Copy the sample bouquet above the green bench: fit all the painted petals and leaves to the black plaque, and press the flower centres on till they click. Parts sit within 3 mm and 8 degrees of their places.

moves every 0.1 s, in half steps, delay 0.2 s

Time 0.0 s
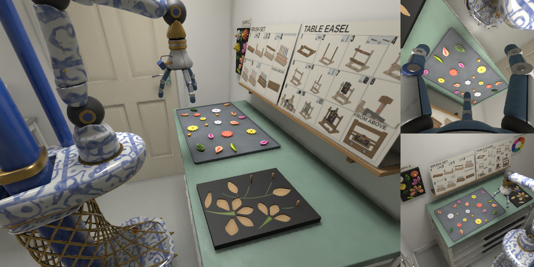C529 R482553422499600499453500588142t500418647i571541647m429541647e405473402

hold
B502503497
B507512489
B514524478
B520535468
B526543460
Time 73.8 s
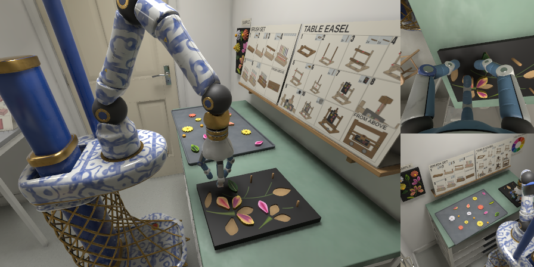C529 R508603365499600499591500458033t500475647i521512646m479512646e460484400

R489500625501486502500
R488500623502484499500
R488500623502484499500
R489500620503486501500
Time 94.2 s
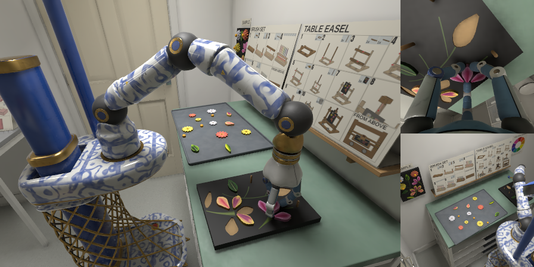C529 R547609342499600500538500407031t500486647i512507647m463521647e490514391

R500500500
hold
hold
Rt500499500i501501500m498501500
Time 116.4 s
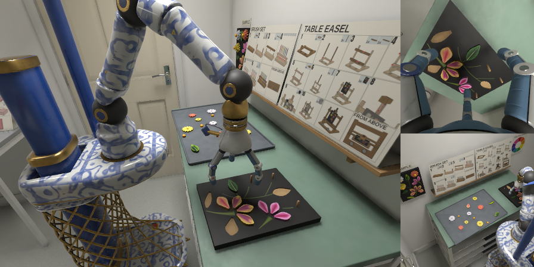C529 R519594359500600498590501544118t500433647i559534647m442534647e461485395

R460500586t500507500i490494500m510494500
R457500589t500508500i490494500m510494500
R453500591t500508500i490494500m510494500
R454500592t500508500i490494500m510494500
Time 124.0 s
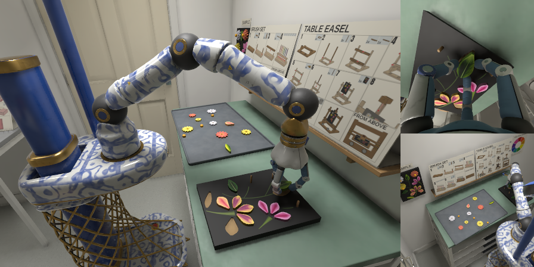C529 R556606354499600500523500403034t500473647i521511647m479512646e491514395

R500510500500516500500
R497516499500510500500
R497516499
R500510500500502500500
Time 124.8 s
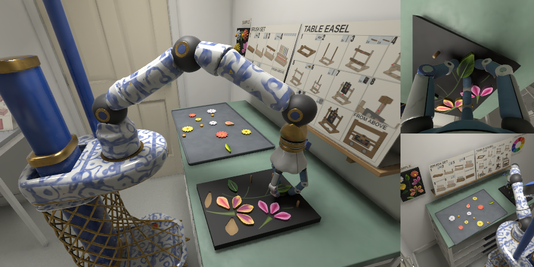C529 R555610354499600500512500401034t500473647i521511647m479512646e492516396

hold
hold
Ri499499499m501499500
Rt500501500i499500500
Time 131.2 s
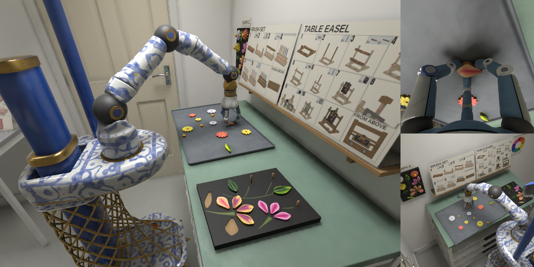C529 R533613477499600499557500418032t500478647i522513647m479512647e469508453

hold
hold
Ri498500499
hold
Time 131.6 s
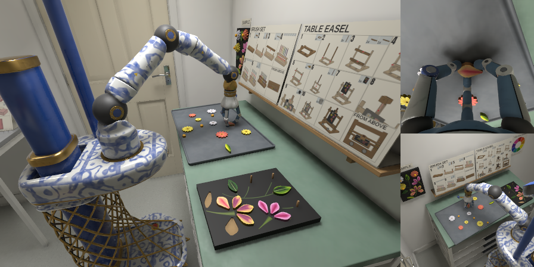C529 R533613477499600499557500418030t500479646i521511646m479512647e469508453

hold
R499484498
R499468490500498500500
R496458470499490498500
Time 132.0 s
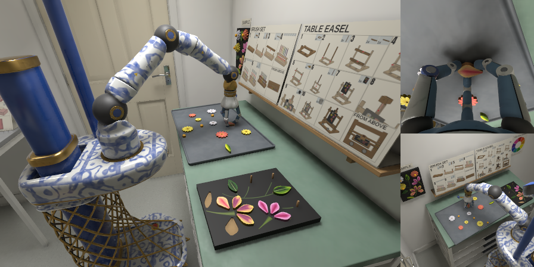C529 R533613477498600499557500418031t500479646i521511646m479512647e469508453

R495458449502482499500i498501500
R489470421500472500500
R487486396498464501500
R485494384500460500500
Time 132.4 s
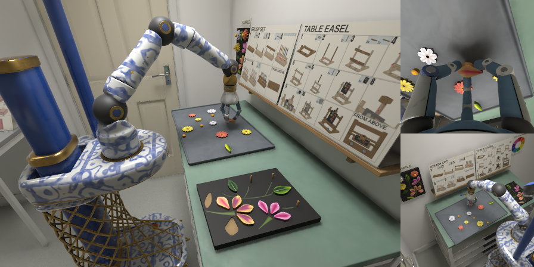C529 R532605469499600500565500424031t500479646i521512646m479512647e466501448

R485498380500458500500
R484500376498458501500
R484500376498458501500
R483500374498458501500
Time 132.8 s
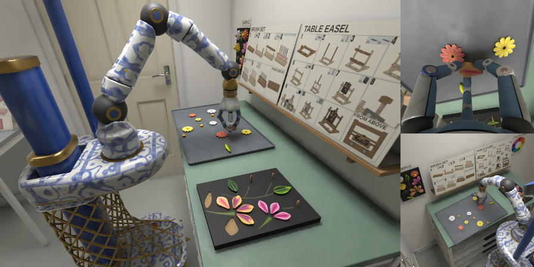C529 R529604443500600500585500448031t500479646i521513646m479512647e465492434

R484500376498458501500
R485500378498456501500
R484500376498456501500
R484500376498458501500
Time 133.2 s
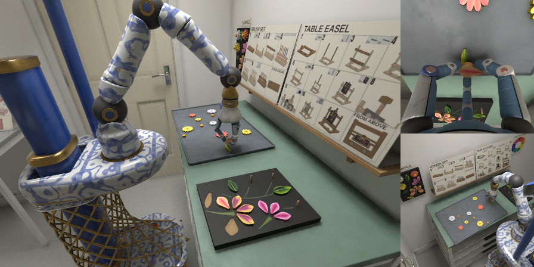C529 R525604416500600500598500478031t500479646i521513646m479512647e464487420

R483500374498458501500
R484498376498456501500
R484498376498456501500
R484500376498458501500
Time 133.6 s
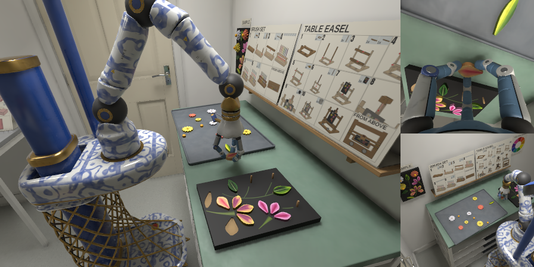C529 R521604389500600500599501511031t500479646i521513646m479512647e463486407

R484500376498458501500
R485500378498458501500
R485498384498458501500
R486498393497462499500
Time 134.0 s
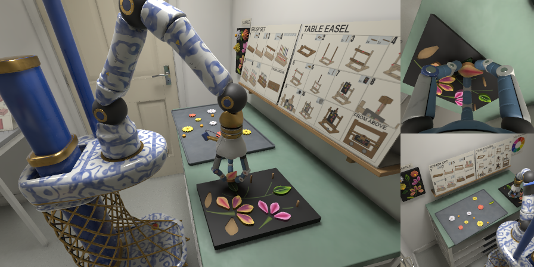C529 R518604362499600500591501542031t500479646i521513646m479512647e464487393

R487500403497466499500e504516456
R488502417498472501500
R491502433498476501500
R492504448497482499500t500501500i497499499m505498498
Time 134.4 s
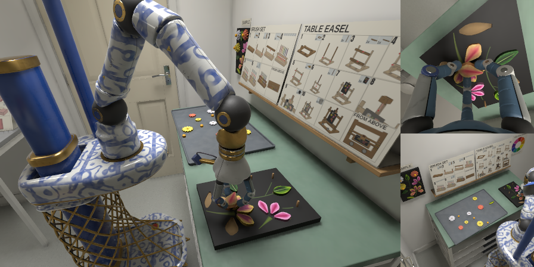C529 R515604339499600499576501565031t500479646i521513646m479512647e464490381

R495508461497488499500
R498508475498492501500
R500508487500496500500
R499506496
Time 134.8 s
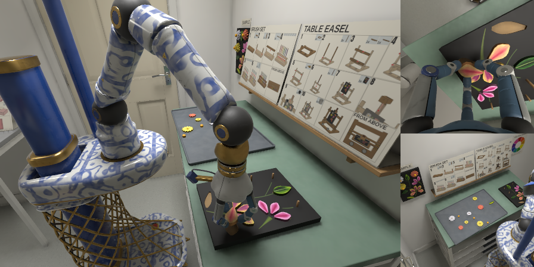C529 R513605328499600499567502575031t500478647i521513646m479512646e465494374

R500504500
R501502502
hold
R500500500
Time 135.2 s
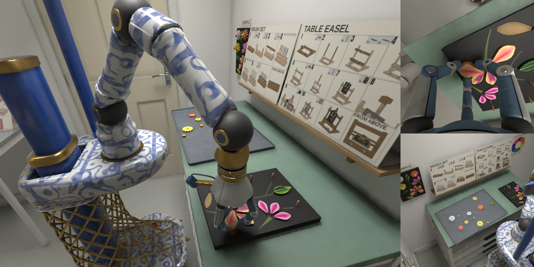C529 R513606328499600499566501575031t500478647i521513646m479512646e465495373

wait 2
R499500498500492500500
R499500498500484500500
R501506497500482500500
R501512497500486500500
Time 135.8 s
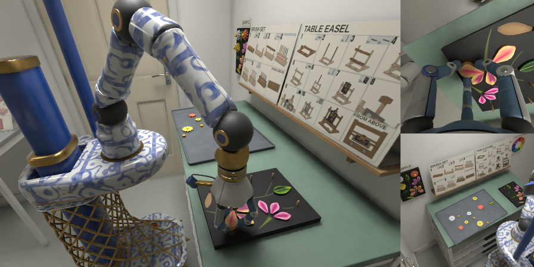C529 R513607327499600499564501577031t500478647i521513646m479512646e465495373

R499512498500492500500
R500508500
R500506500
R500504500t500502499i498498499
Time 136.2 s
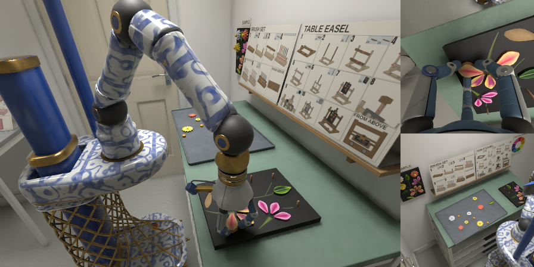C529 R514609327500600499556501583031t500478647i521513646m479512646e465496371

R500502500
R500502500
hold
hold
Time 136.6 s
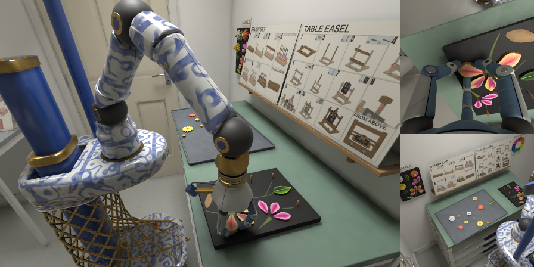C529 R513610327500600499556501583031t500478646i521512646m479512646e466496371

hold
Rt500501500i498500500m502499500
Rt500499500i500501500m500500501
Ri501501500m499501500
Rt500498500i502501500m499501500
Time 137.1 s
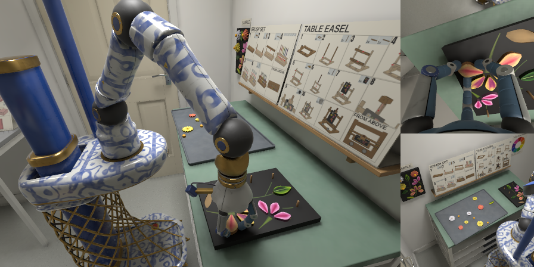C529 R514610327500600499556501583031t500478647i522512646m479512647e466496371

Rt500498500i502501500m498501499
Rt500497500i503501500m497501500
Rt500497500i502501500m498501500
hold
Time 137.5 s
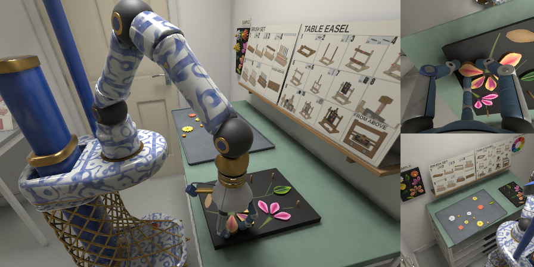C529 R514610327500600499556501583036t500476647i523513646m477513646e466496371

hold
hold
R500486500
R499468503
R498452507t500499500i499500500
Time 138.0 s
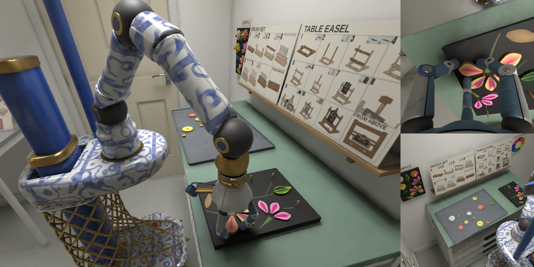C529 R513610327500600499556501583039t500473647i525514646m476514647e466496371

R496444514500502500500
R492450530501504502500t500499500
R489462546501506502500
R486480551500508500500
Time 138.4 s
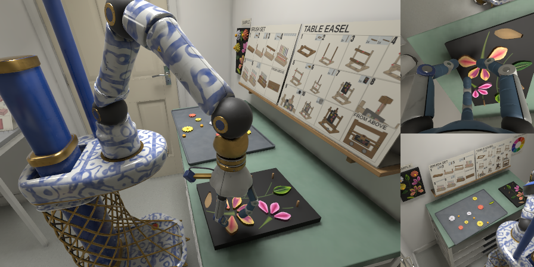C529 R513599329500600498557501582040t500473647i524514646m476514647e462492375

R487496547502508499500
R490506533503506501500
R495510521
hold
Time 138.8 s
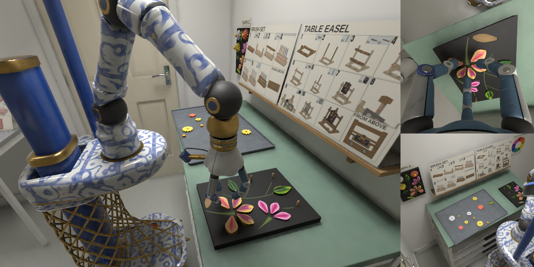C529 R510596340500600499561501579040t500472647i524514646m476514647e457486381

R499502503500500500500
hold
hold
Rt500499500
Rt500492503i507504503m493504503
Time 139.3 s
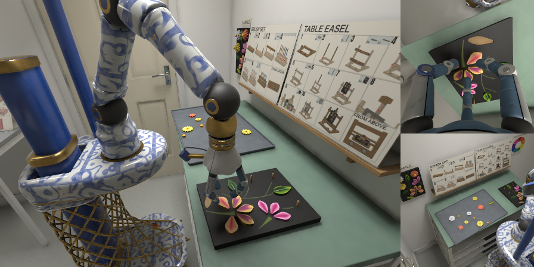C529 R510597341499600499562501579040t500472647i524514646m476514647e457486383

Rt500476505i522513505m478513505
Rt500460502i536521502m463521502
Rt500460498i538522497m462522497
Rt500471495i526515495m474515495
hold
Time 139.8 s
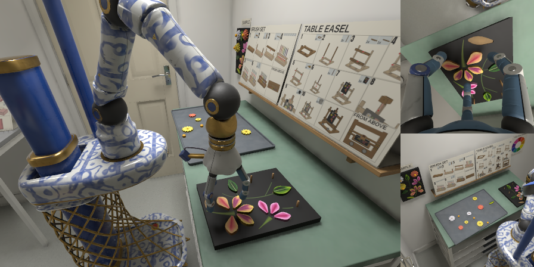C529 R510597341499600499562501579105t500439651i552530651m448530652e457486382

Rt500494498
hold
hold
R498490511t500507500i497498500m502498500
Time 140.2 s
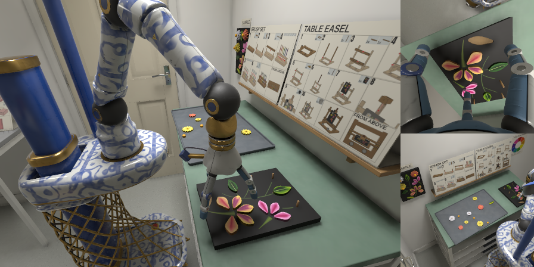C529 R510597341499600499562501579142t500418647i570541647m430541647e457486382

R494482525t500513500i492496500m507496500
R489484546t500512500i490494500m509495500
R485492565t500509499i491494499m509495499
R479496586t500506500i491494500m509495499
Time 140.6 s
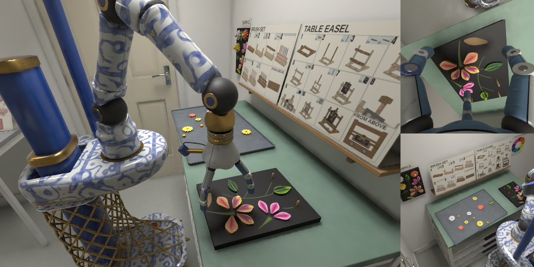C529 R509595345500600499562501579132t500428647i564537647m435538647e455484384

R474498602t500504500i490494500m509495500
R473500611t500504500i489494500m510494500
R471502616t500506500i490495500m510494500
R470500621t500507500i490494500m510494500
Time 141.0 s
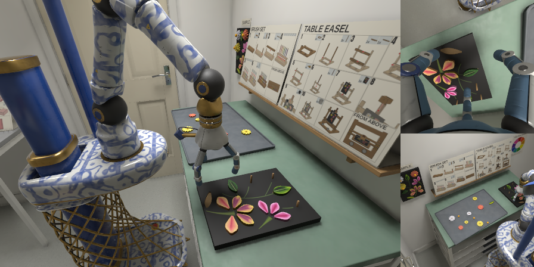C529 R504594365500600498562502579108t500436647i552530647m446531647e448479393

R470500621t500508500i490494499m510494500
R470500621t500508500i490494495m510494497
R470500619t500508500i491495492m510494492
R470500621t500508500i495497494m504498496
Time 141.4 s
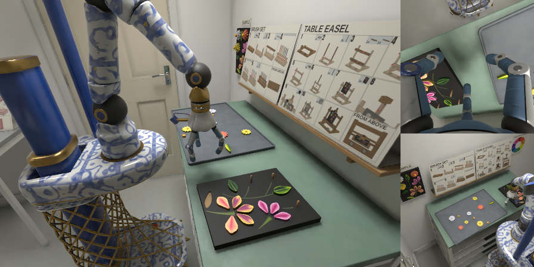C529 R497594391500600498562502579083t500445647i540523646m459524647e439476402

R470500621t500510497i498499497m503498496
R470500621t500511492m502499498
R472500620t500508500i491495497m511494495
R470500621t500501499i500500499m501500499
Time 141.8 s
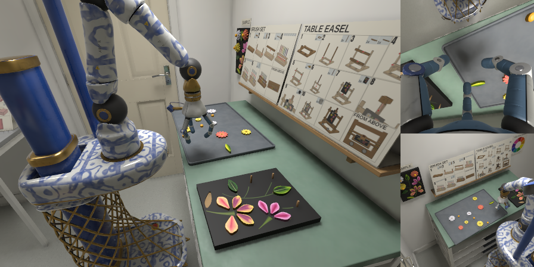C529 R491594417500600497562502579063t500457645i532519639m467519640e433474407

R470500621t500503497i499500500m500500499
R471500618t500510494i493496497m507496497
R474502613t500501498i502501501m497501501
R476508602t500497499
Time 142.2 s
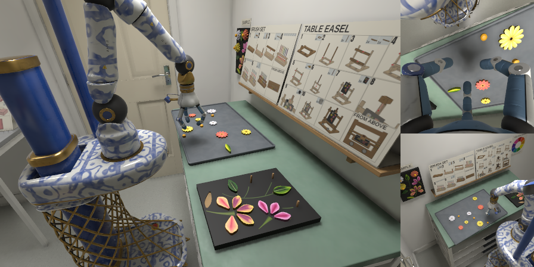C529 R484594443500600497562502579054t500464641i530517638m470517638e434475412

R480520588
R485536567
R491546546m499501500
R496544525i501501500
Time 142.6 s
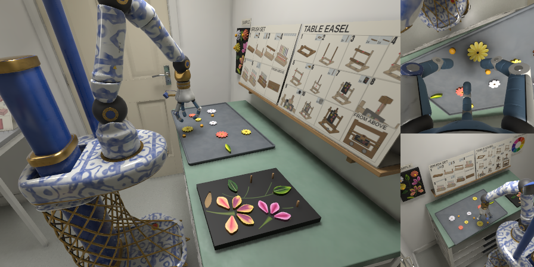C529 R479597464500600497562502579057t500463639i531518639m468518639e441477419

R498536511503500501500
R499524503
R500514500
R500508500
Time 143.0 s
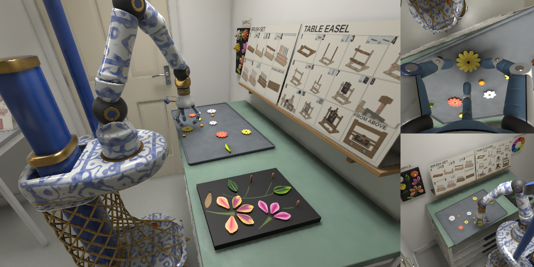C529 R478606469499600498562502579058t500463639i532519639m468519639e448481425

R502506499
hold
R500500500
hold
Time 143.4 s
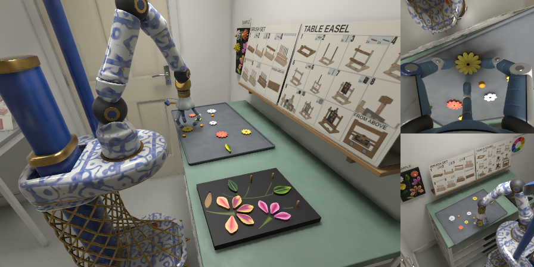C529 R478608469499600499562502579059t500463639i532519639m468519639e450482426

R500500500
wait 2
R501512502502502499500
R503526503
R503530503
R501528502
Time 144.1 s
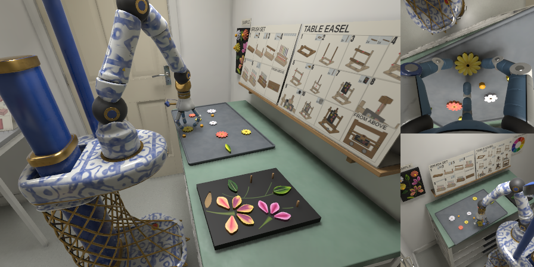C529 R478610469499600499562501578059t500463639i532519639m468519639e451482427

R499516498
hold
hold
hold
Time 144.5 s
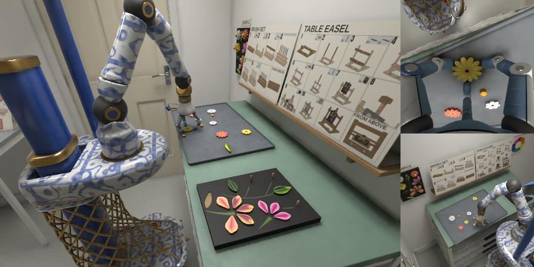C529 R478615469499600499562501578059t500463639i532519639m468519639e454484430

R500504500t500502498i498499497m502499497
R500508500t500505494i496497494m504498494
R500510500i496497494m504498494
R500508500i496498497m504498497
R500504500t500503502i496498500m504497500
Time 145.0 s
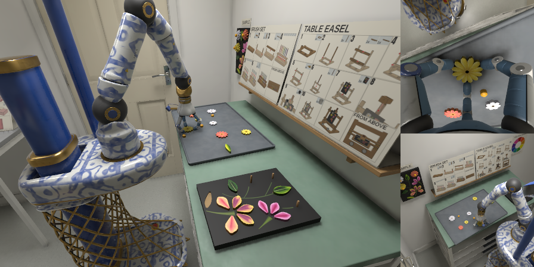C529 R478616469499600499562501578053t500465636i530517636m470517636e455485430

Rt500508501i487493496m513492496
Rt500516498i479488490m521488490
Rt500518495i478487487m523488487
hold
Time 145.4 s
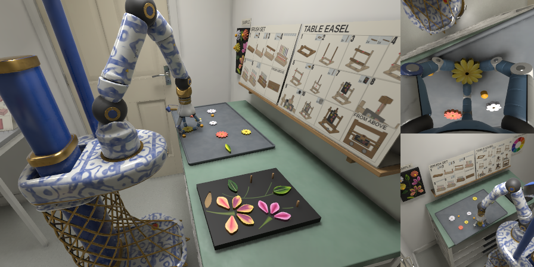C529 R478616469499600499562501578049t500467635i528516634m472516634e455485431

hold
R501490502
R502470499
R507450489502502499500
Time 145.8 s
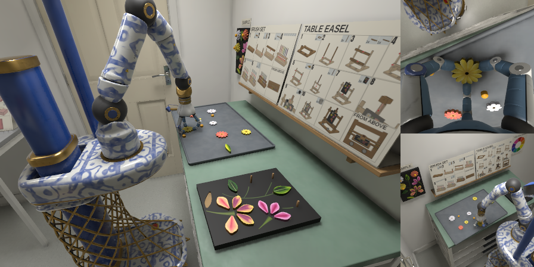C529 R478615469499600499562501578048t500468636i528516634m472516634e455485430

R514438474502504499500
R528444448500506500500
R542458422498508501500
R553476403498510501500
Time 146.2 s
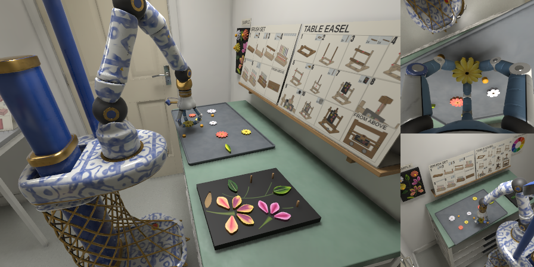C529 R482604463500600500564500576048t500468637i528516634m472516634e447479421

R558492395500512500500
R562500392500514500500
R561500390497514499500t500517492m522488488
R562500392497512499500
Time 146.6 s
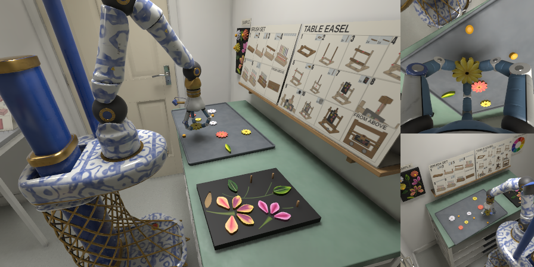C529 R492601444499600501570500571048t500468637i528516634m472516634e445478415

R562500392497512499500
R561500390498512501500
R561500390498512501500
R561500390497514499500
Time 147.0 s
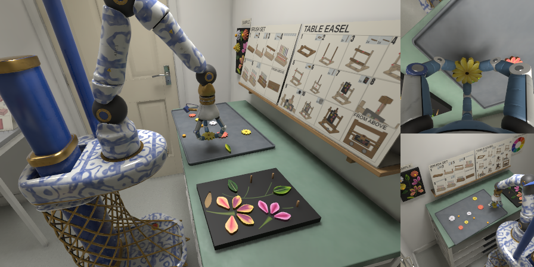C529 R506601420499600500576500564048t500468636i528516634m472516634e449479408

R561500390497514499500
R560500394499512498500
R559500397499512498500
R552500406497512499500
